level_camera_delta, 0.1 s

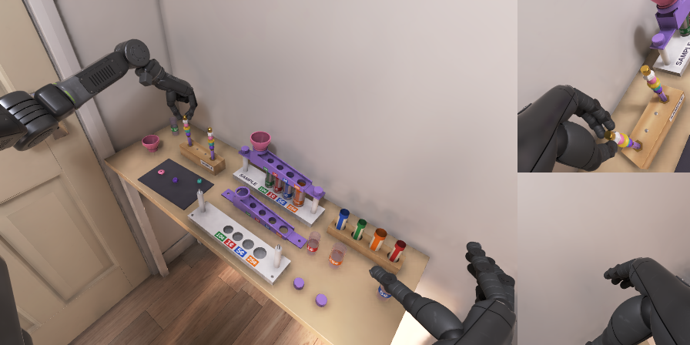R 212 323 185, -4 29 96, 96 -24 11, 96, tips 15 -12 123, 21 106 124, 4 106 125, -13 107 122, -28 104 102. L -226 498 795, -1 100 0, -93 -1 -36, 11, tips 15 -33 125, 24 -61 126, 6 -57 125, -10 -43 56, -22 -41 51. Base. Camera 659, 1 68 73, 100 -2 0

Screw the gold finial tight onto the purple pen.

R499499500500500500500 L501500499501450499507t500502500i500498500m500494500r500502505l500502505 B500500500
